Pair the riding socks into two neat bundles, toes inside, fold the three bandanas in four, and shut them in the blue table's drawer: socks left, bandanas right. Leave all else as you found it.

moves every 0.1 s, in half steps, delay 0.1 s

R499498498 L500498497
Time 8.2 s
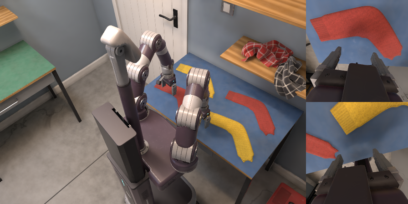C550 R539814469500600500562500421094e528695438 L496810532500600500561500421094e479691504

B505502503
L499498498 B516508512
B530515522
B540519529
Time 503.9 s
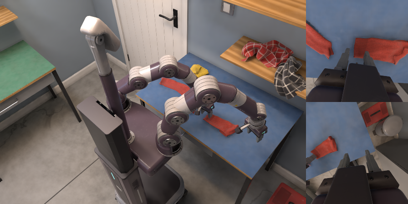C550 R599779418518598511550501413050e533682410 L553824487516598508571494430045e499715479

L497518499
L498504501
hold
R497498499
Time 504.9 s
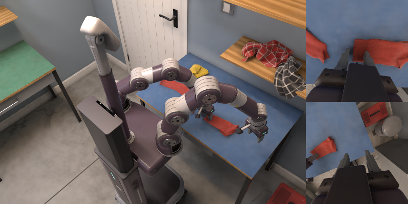C550 R599779418518598511550500413050e533682410 L553827488517598508571494429045e500717480

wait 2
L497500499
hold
L498500501
L498500501
hold
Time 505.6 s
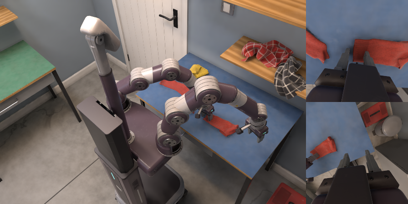C550 R599779418518598511550500413050e533682410 L554827488517598508571494429045e500717480

L497500499
hold
L498500501
L498500501
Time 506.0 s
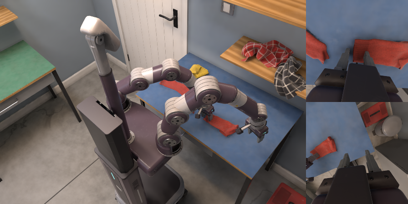C550 R599779418518598511550500413050e533682410 L554828487517598508571494429045e500717480

L499500498500500500493
L502498496
L503498494500500500492
L503500494
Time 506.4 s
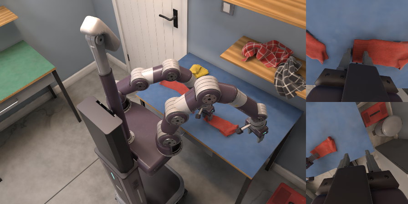C550 R599779418518598511550500413050e533682410 L554828487517598508571494429030e500718479

L503500494499500498490
L505498493499500498490
L504500495500500500493
L504500495
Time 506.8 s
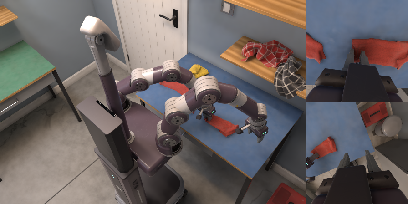C550 R599779418518598511550500413050e533682410 L556828486517598508571493429013e501719478

L503500494500500500494
L503502494
L503502494500500500495
L503500494
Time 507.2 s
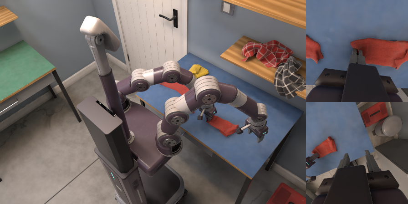C550 R599779418518598511550500413050e533682410 L557828484517598508571494429003e501719478

L502500496
L501502497
hold
hold
L497484502502500499500
